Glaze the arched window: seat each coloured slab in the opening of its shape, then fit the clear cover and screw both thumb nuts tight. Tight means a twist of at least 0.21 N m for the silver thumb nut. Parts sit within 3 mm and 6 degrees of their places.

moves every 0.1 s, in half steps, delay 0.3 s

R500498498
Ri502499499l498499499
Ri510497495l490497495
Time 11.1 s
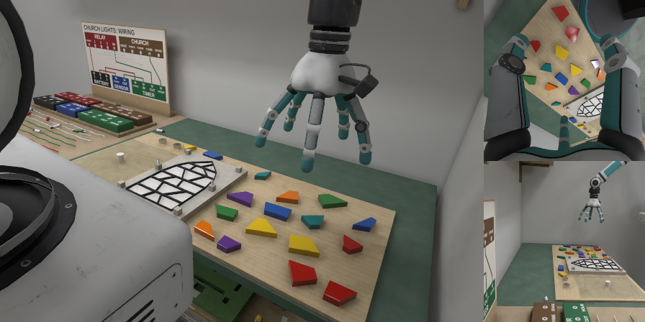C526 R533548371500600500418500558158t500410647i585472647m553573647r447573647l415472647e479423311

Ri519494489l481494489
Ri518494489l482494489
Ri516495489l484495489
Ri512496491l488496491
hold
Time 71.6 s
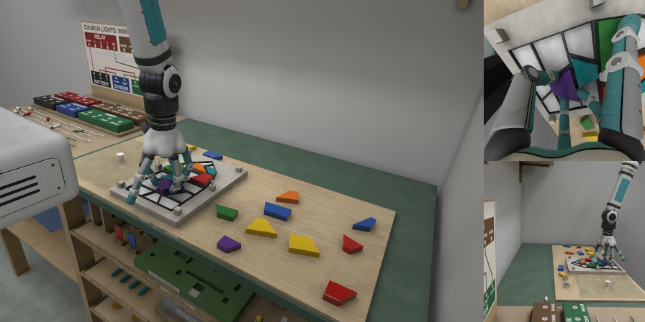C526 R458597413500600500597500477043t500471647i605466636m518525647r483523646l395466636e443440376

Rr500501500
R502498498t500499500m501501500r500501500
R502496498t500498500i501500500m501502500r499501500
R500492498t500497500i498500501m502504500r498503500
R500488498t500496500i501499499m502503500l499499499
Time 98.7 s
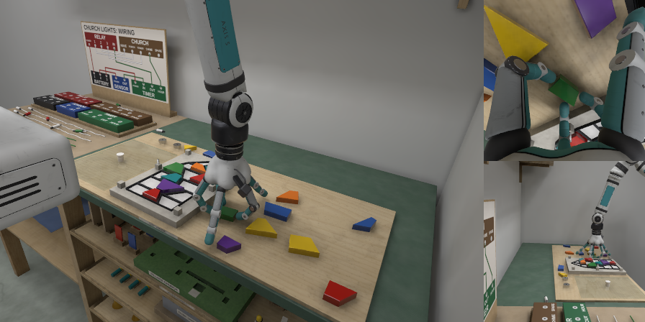C526 R497604395500600500417500556053t500466635i610465632m520527635r480528635l389464631e468448367

Rt500507497m496495497r504494497
Rt500510498m494492498r506492498
Rt500498501m500501500r500501500
Rt500499499i500499499m499499498r501500498l500501500
Rt500501498i497501502r501499497l504501503
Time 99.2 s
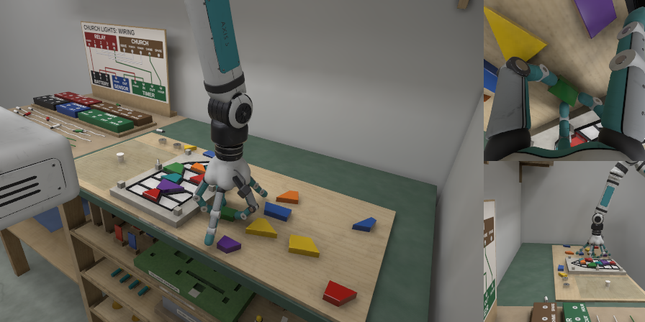C526 R497604395500600500417500556047t500469633i610465632m519525633r481525633l389464631e468448367

Rt500503497i495501504m498497498r502498498l505502505
Ri497501503l504501504
Ri499500501l502501502
Rt500502499l502501502
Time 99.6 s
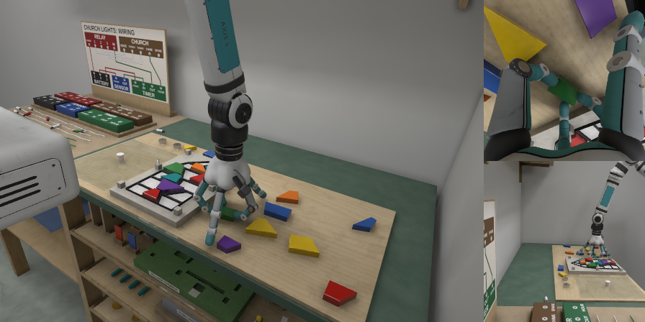C526 R497604395500600500417500556043t500470632i606466635m518524632r482524632l393465635e468448367

Ri499500501
Rl502500501
hold
R500494498
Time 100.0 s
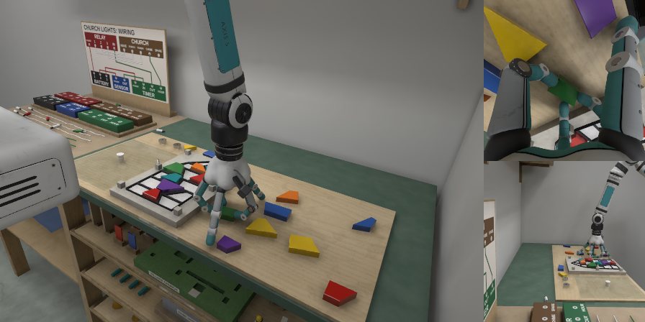C526 R497604395500600500417500556043t500470632i604466637m518524632r482523632l396466637e468448367

R500486498
R488464499500502500500
R466434502500506500500l496499497
R432428506500510500500
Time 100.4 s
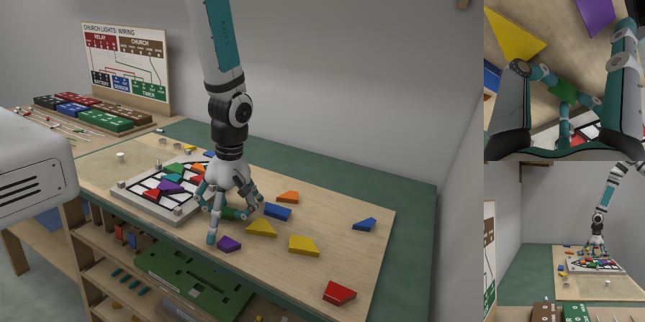C526 R497604395500600500417500556043t500470632i602466638m518524632r482523632l402468641e468448367

R398448507500516500500
R382476508500518500500
R382498508500518500500
R406514505500516502500
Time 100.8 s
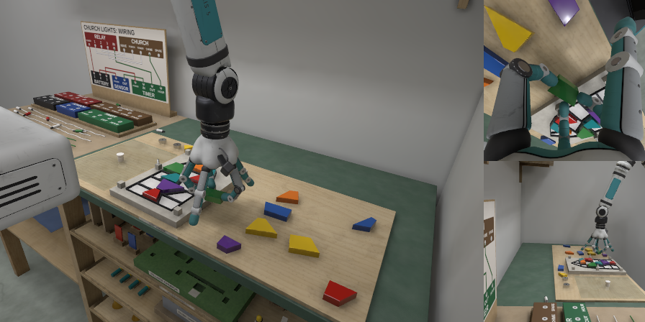C526 R489593395500600500419500559043t500470632i602466638m518524632r482523632l402468641e459438363

R444524503500510502500
R476522499
R492514498
hold
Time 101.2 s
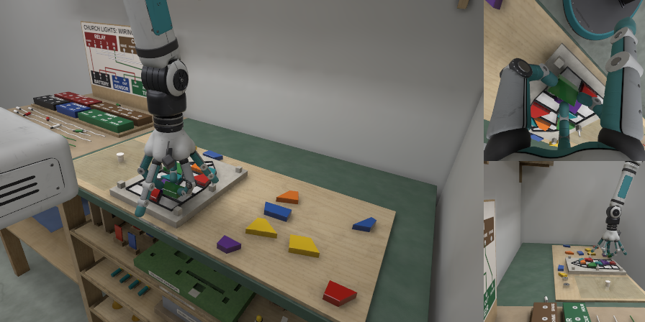C526 R466591397501600500428501569043t500470632i602466638m518524632r482523632l402468641e446434366

hold
hold
hold
R502502498502504500500
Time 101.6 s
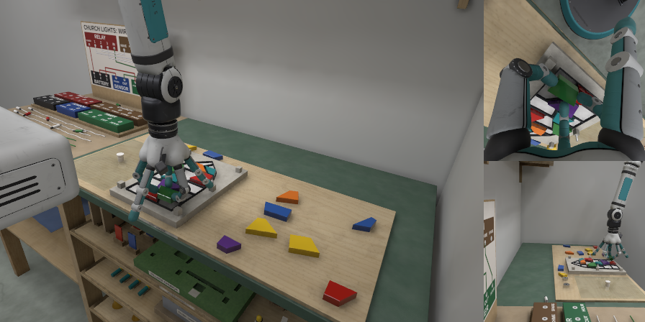C526 R462595398500600500429501570043t500470632i602466638m518524632r482523632l402468641e446436369

R502506498500506500500
R502510496
R500510498500502500500
R500510498
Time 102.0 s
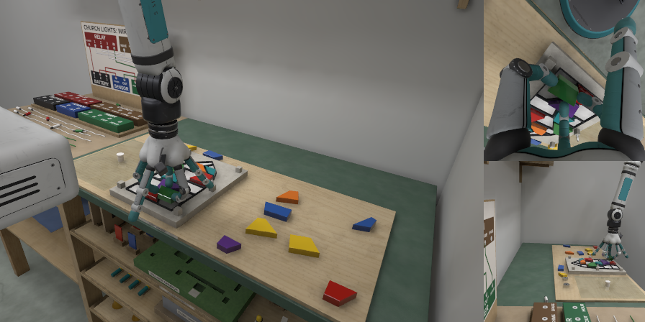C526 R463595398500600500430500571043t500470632i602466638m518524632r482523632l402468641e446436369

R500508498
hold
R500502498m497498498r503500499
hold
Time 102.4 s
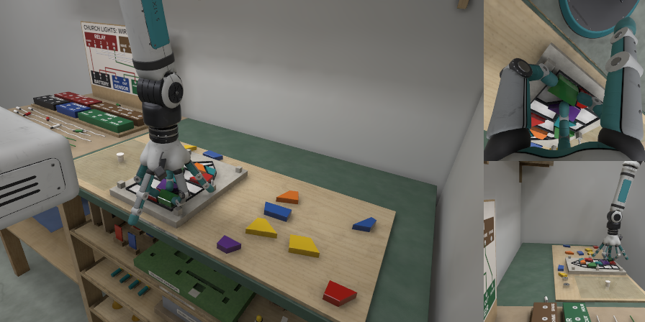C526 R463598398500600500431500573043t500470632i602466638m518524632r482523632l402468641e447438371

hold
hold
R502498496t500501500
R502496496m499499500r501500500l498500499
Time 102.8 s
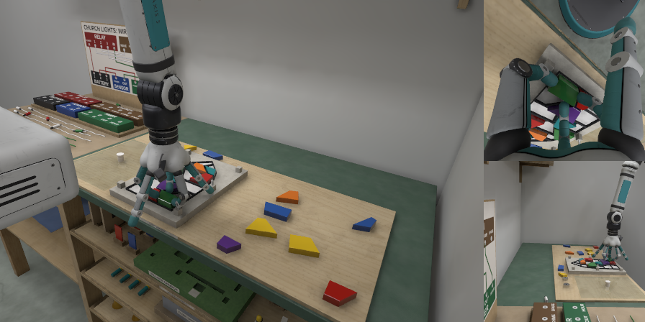C526 R462598398500600500431500573043t500470632i602466638m518524632r483523632l402468641e448438372

Rt500500501m500501500r499500500l499500500
R500494498t500499501r499501500
R500492498m501501500
R500490498t500497502i504499497m502503503r498504503l494498496
R500488496t500498501i507498495m502503503l490497493
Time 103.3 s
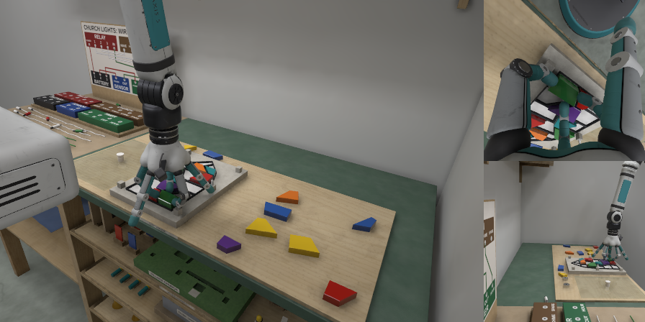C526 R463598398500600500431500573044t500470633i602466638m518524632r482524632l402468641e448438371

R500486496t500498500
R500488498t500499500i504499496l494498495
R500492498t500499500i504499497
Ri506498494l496499497
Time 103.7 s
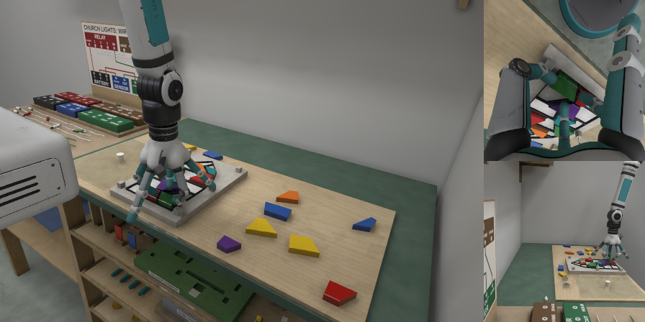C526 R463596398500600500431500573050t500468634i606465635m519527635r480527635l395466636e447437370

Rt500499501i507498493l496499497
Rl496499496
Ri504499496l496499496
R502496498t500502498m499499498r501499498
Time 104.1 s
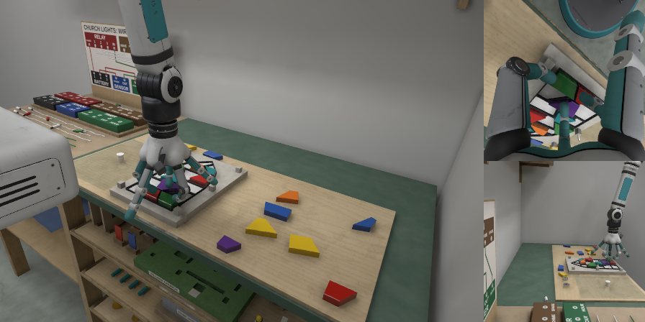C526 R463595398500600500431500573051t500467634i608465633m520527635r480527635l392465633e446436369

R502490498m500499500r500499500
R504482496500502500500t500504498i503499497m498497499r502497499l497499497
R515472485500514500500t500500499i504498496m499499499r501499499l497498497
R535466474500532502500t500500501m500500499r500500499
R562474457502556500500t500503499i502499498m498497498r502497498l499499499
R581490442500574500500t500500499i503499497m499499499r501499499l498500498
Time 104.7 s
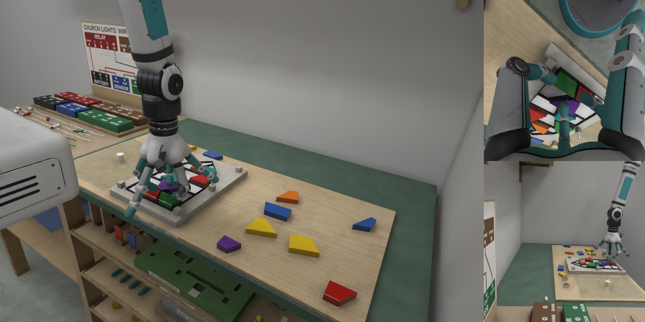C526 R463594398500600500431500573049t500468633i609465633m519527634r481527634l391465632e446434367

R591498435500582500500t500499500m499498499r501499499
R593500435500584500500t500502499i502500499m498497498r502497498l500501500
R593498435500586500500t500506497i498501502m496495497r504495497l503501503
R593498435498586500500t500505498i495502504m497496498r503496498l506501505
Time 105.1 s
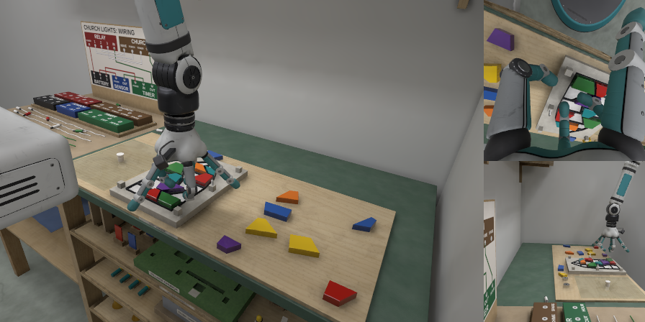C526 R475588389500600500464500593043t500470632i609464633m517524632r482524632l389464631e450431359

R593500435498584498500t500498502i503499497m502503502r498502502l496498496
R593500435498584498500t500496502l496499496
R591498435500586498500l496499497
R591498433500586498500l496499496
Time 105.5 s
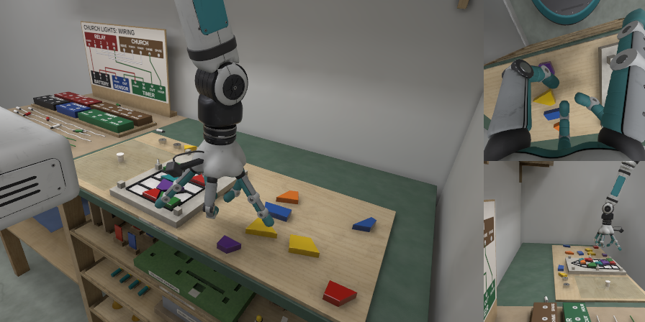C526 R495588376499600501527500596035t500474630i608465634m515520630r485520630l393465634e461433351

R591500433500584498500
R591500435498584500500r500501500l497499497
R593500437498584500500
R591502437500584498500
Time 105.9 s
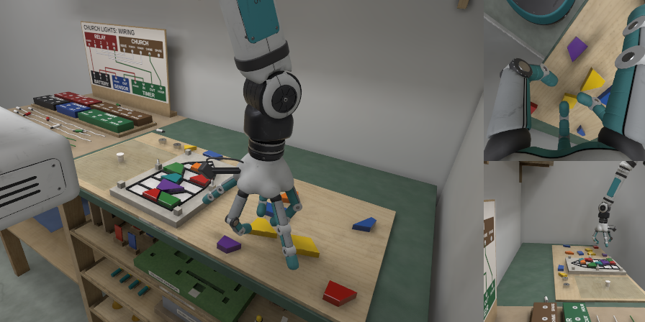C526 R512588364500600501574500567043t500470632i612464630m517524633r483523633l391465633e470436342

R583518440500578498500
R571536446500568498500
R548548465498546498500
R523546485498522498500
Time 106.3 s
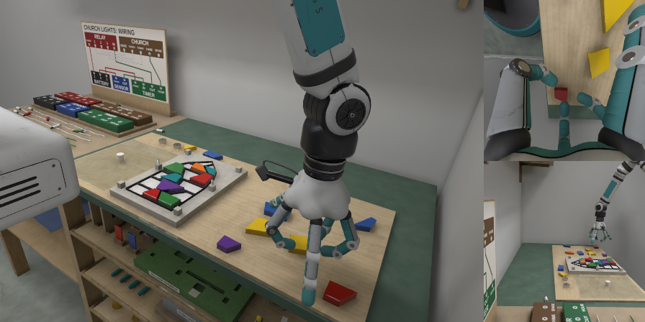C526 R533589350500600500599500511044t500470632i612463630m518524633r483524633l387464629e480442335

R504528496500508498500
R498508498
hold
hold
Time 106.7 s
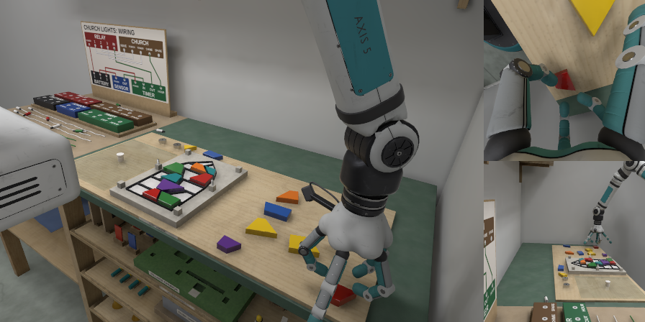C526 R547598341500600500594500467044t500470632i612463630m518524633r483524633l387464629e489452332

hold
hold
hold
R496498500
R494498502
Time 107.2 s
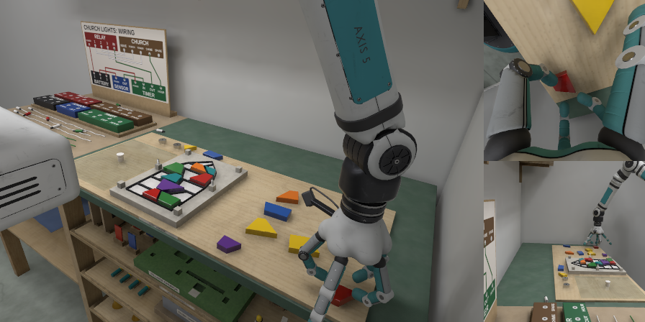C526 R547599341501600500594499466044t500470632i612463630m518524633r483524633l387464629e490453331

hold
hold
R498498498
hold
R498502500
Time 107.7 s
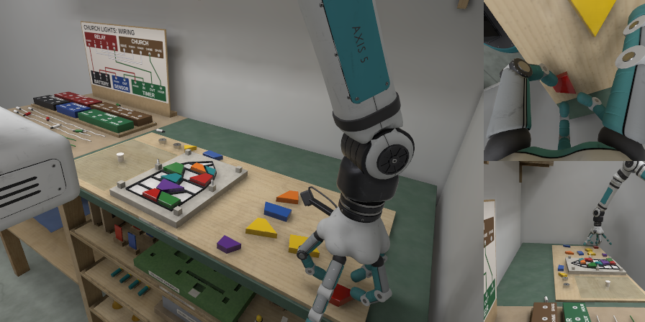C526 R546599341501600500594499466044t500470632i612463630m518524633r483524633l387464629e489452332

R498508500
R498514500498500502500
R498518500
R498516500
R498510500
R498504498
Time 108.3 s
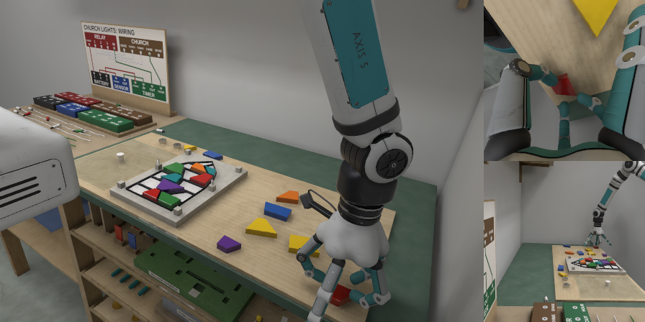C526 R546601341500600500594500466044t500470632i612463630m518524633r483524633l387464629e490454332

hold
hold
hold
Rt500501500m498497500r502497500
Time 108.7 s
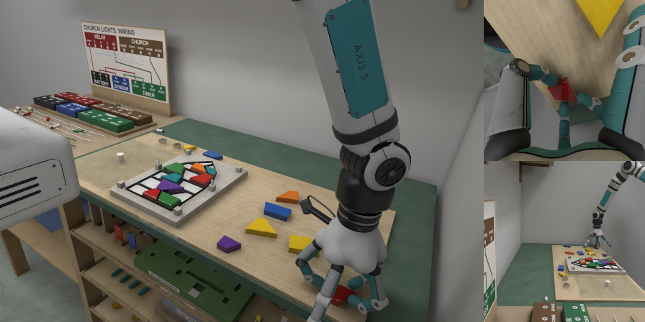C526 R546604341499600499594500466044t500470632i612463630m518524633r483524633l387464629e492456332

Rt500505500m496494500r504494500
Rt500508501m494492500r506492500
Rt500510501m497496500r503496500
R498498500t500500499m499499499r501499499
Rt500501497i498501502m498498497r502497497l502501502
Rt500502496i494502505m497497497r503495496l506502505
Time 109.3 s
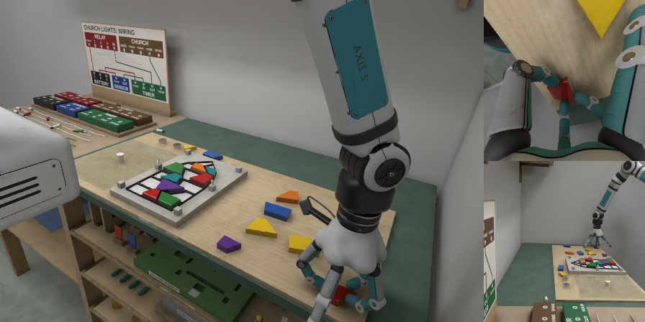C526 R546604341500600499594500466036t500473632i612463630m515521633r485521633l387464629e492456332

Rm497499498r503497498
Rt500503498i494502505l506502505
Ri494502505l506502505
Ri494502505l506502505
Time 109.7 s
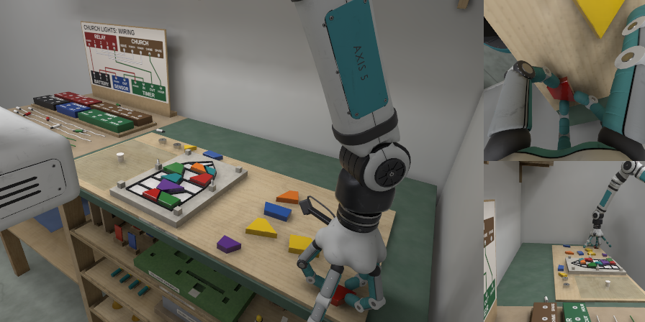C526 R546604341500600499594500466034t500474633i610464631m515519633r485520633l389464631e492456332

Ri494502504l506502504
Rl505501503
hold
Ri497501502l504501502
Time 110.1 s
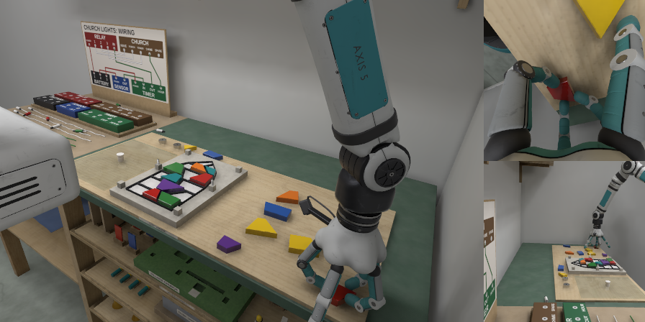C526 R546604341500600499594500466034t500474632i603467637m515519633r485520633l397467637e492456332

R498494500
R498486500
R490464509
R473434521
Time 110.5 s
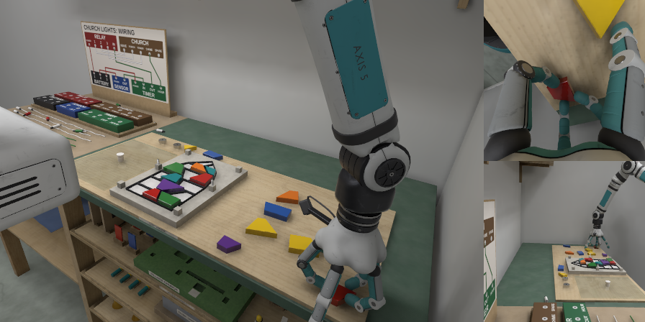C526 R546604341500600499594500466034t500474632i598468641m515519633r485520633l403468641e492456332

R448428545
R425446568
R410472583
R406488587
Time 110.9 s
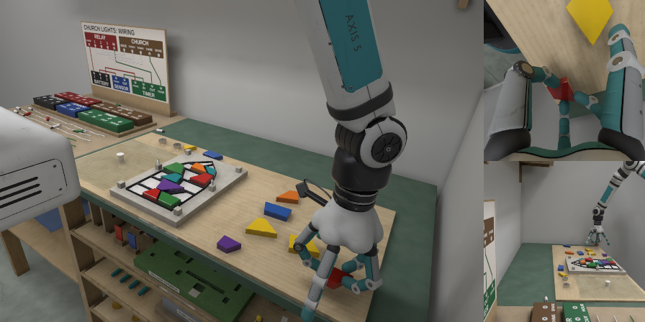C526 R543595345500600499594500466034t500474632i596469642m515519633r485520633l404469641e487450333

R404496589i499500500m496500499r503496497
R404498589502502500500
R404500587
R406498587
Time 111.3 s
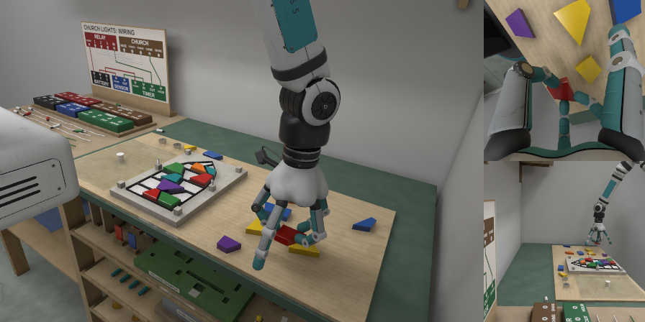C526 R524589363500600499594499466034t500474632i596469642m515519633r485520633l404469641e476440342

R406498587
R406498587
R406500589
R404500589
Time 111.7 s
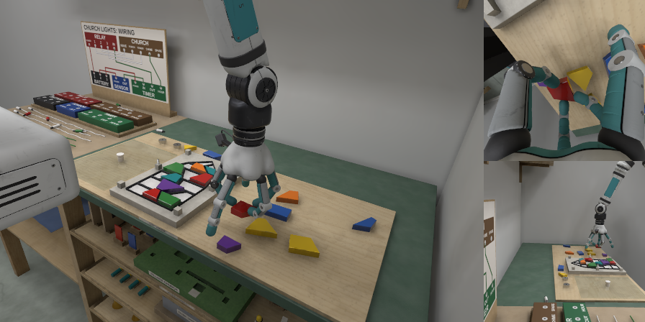C526 R504589382501600499594499465034t500474632i595469642m514519633r485520633l404469641e466437352

R404500589
R406500587
R406500587
R408498589502502502500
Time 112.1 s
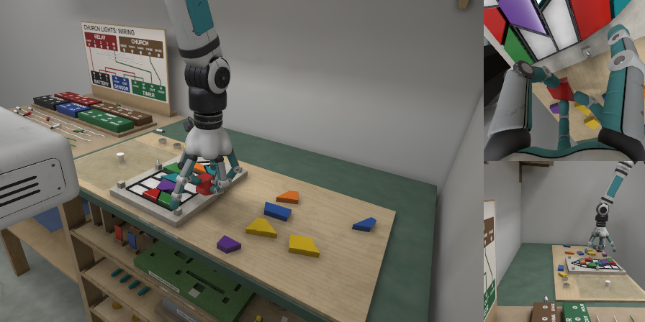C526 R486589398501600499594499465034t500474632i595469642m514519633r485520633l404469641e455436363

R412502587
R418508578
R435516559
R464524534
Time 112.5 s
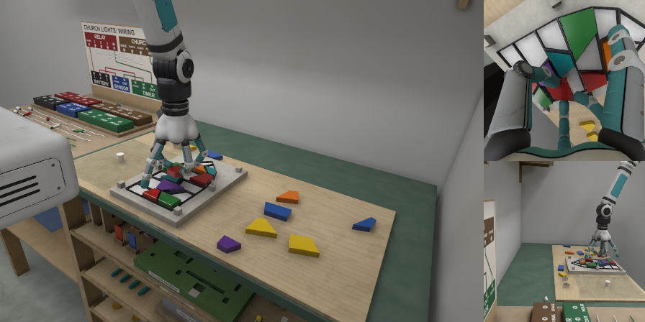C526 R463589420501600499594499465034t500474632i595469642m514519633r485520633l404469641e444438373

R487522513
hold
R502502498
hold
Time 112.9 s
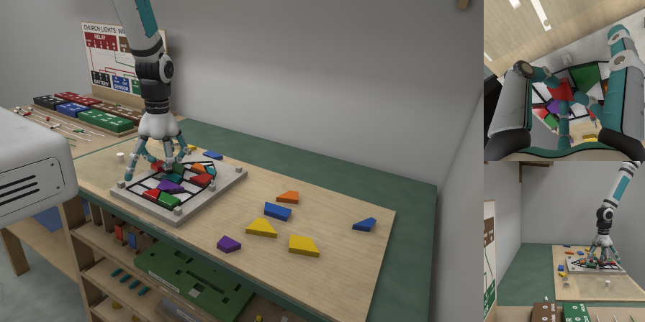C526 R452593431501600499594499465034t500474632i595469642m514519633r485520633l404469641e437442381

hold
hold
hold
hold
R502498496
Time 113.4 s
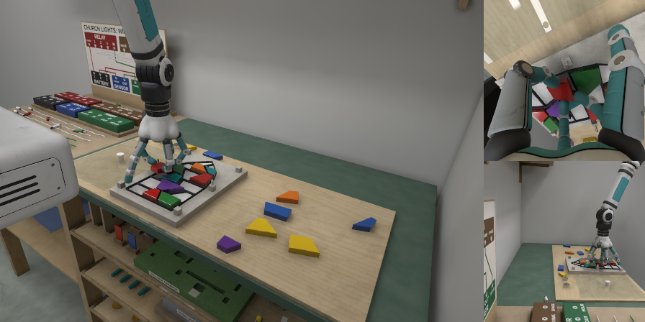C526 R451595431500600500594500465034t500474632i595469642m514519633r485520633l404469641e437444382

R504498496
hold
Rr504497497
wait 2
R500500498500496500500
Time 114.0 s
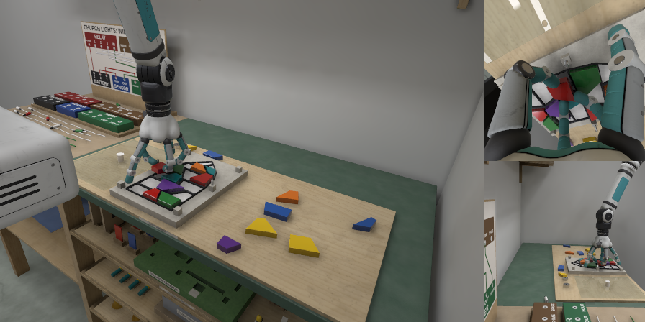C526 R452595431500600500594500465034t500474632i595469642m514519633r485520633l404469641e437444382

R500504498500492500500
R500508498500492500500
R500510498
R500508498502498500500
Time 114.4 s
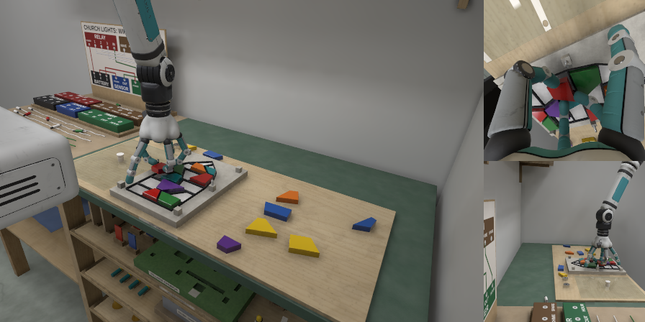C526 R452595431500600500594500467034t500474632i595469642m514519633r485520633l404469641e437444382

R502506498
R502504498
hold
hold
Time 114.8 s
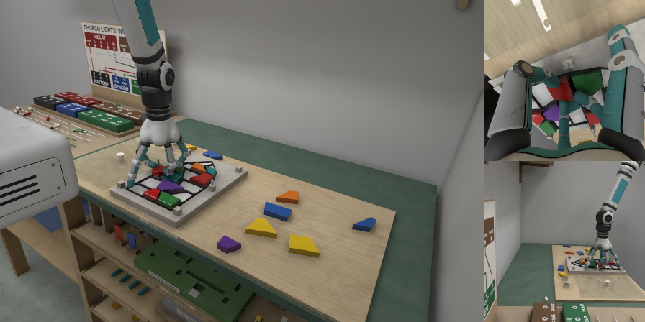C526 R452597431500600500595500469034t500474632i595469642m514519633r485520633l404469641e437445383

R500498496
hold
hold
Rt500502499m498500499r504498498
R500496498t500501500m499500500r501499500
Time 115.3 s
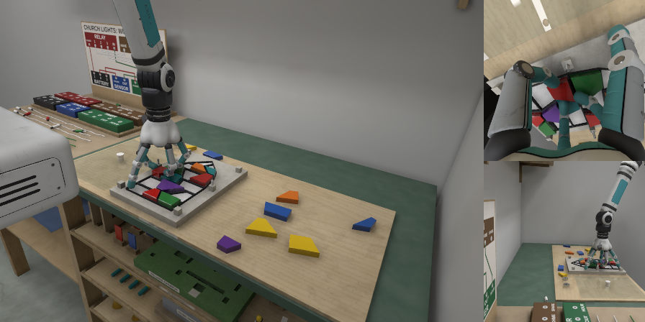C526 R452598431500600500595500470034t500474632i595469642m514519633r485520633l404469641e438446384

Rt500499500m500501500r499500500
R500494498r499501500
R500492498t500498500m501501500
R500490496t500496500i507498496m503504500r498504500l493498496
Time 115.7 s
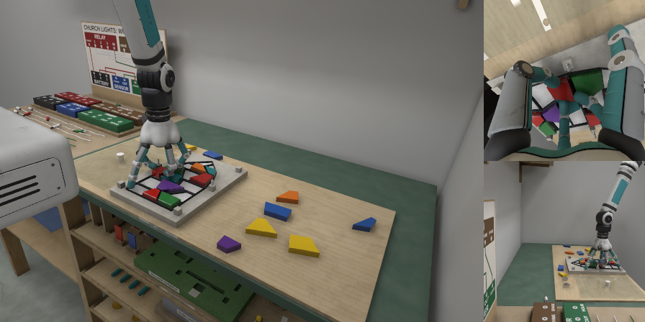C526 R452598431500600500595500469034t500474632i595469642m514520633r485520633l404469641e438446384

R502486496i511497493m503504500l488496492
R502484498i513496491l487496491
R500488498i510497492l490497492
R500494498i507498494
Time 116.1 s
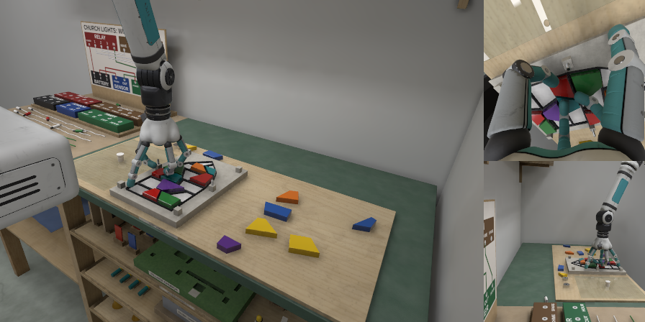C526 R452597431500600500595500470038t500472632i597468641m515521633r484522633l403468641e437445383

R500496498l497499497
hold
hold
Ri501499499l499500499
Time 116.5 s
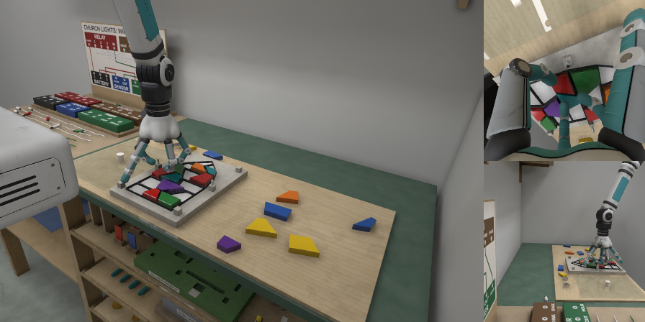C526 R452595431500600500595500469044t500470632i609465632m517524633r483524633l390464632e437444382

Rm499498499r501498499
R502490496m500499499r501499499
R504480492i499500501m498498499r502498499l501500501
R515470477t500499500i500501500m499499500r501499500l500499500
R532466456t500502500i500501500
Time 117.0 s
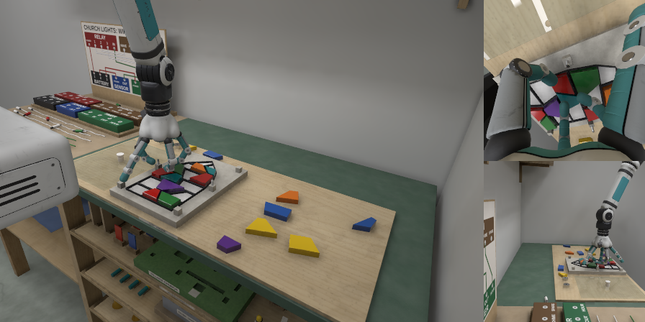C526 R452594431500600500595500470043t500470632i613463629m517524633r483524633l388464629e437443382

R554476427t500501499i499500501m499498499r501498499l501500501
R569492402t500504497i494501505m497496497r503496497l506502505
R577500392498500500500t500501500i500499500m501500500r499501500l500501500
R579498392m501502501l498500498
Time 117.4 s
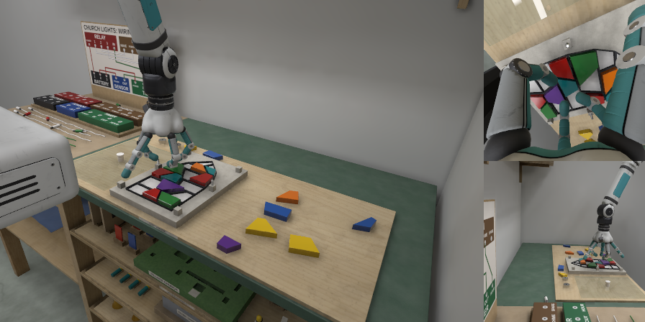C526 R455589427500600500595500470041t500470632i612464630m516522632r484522632l387463629e438439377

R579498392i503499497
R578498390t500500501r499501501
R580500390i501500499
R579504392498500500500
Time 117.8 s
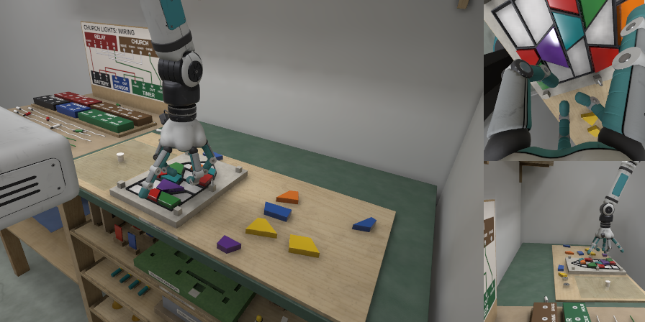C526 R473588403500600500595500469039t500472632i612463630m516522632r484522632l388464630e447434366

R575518398
R567534408
R545546438
R522548469
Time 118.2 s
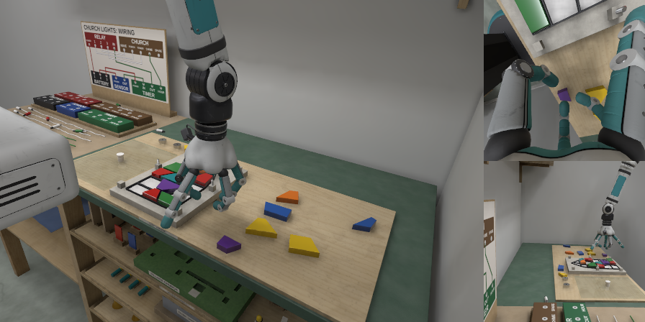C526 R490589380499600500595501469040t500472633i611464631m516523632r483523633l387463629e458433355

R507532490
R502514496
R498502498
hold
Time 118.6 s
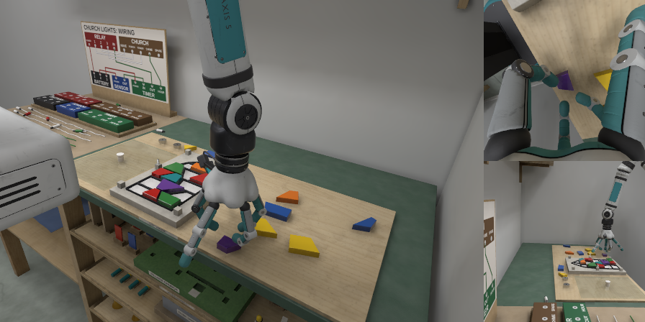C526 R498597369499600500595501469040t500472633i611464631m516523632r483523633l387463629e469439351

hold
hold
hold
hold
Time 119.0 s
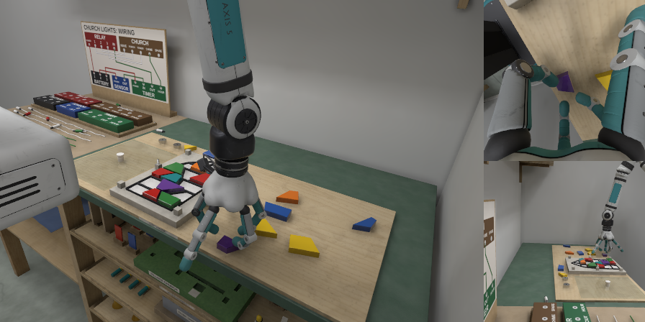C526 R498599369499600499595500469040t500472633i611464631m516523632r483523633l387463629e471440352

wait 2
R498506500
R498514500
R498518500502502500500
R498518500
R498514498
R500508498
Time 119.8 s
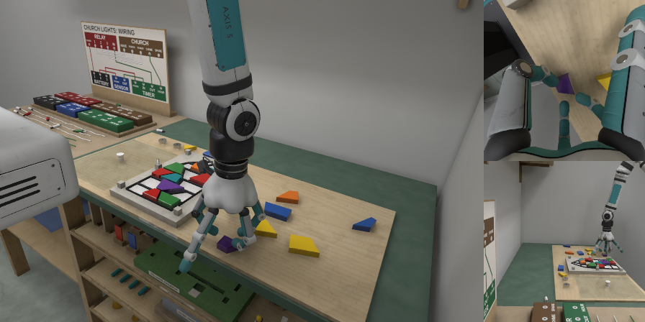C526 R498601369499600499595500469040t500472633i611464631m516523632r483523633l387463629e472441353

R500504498
hold
hold
hold
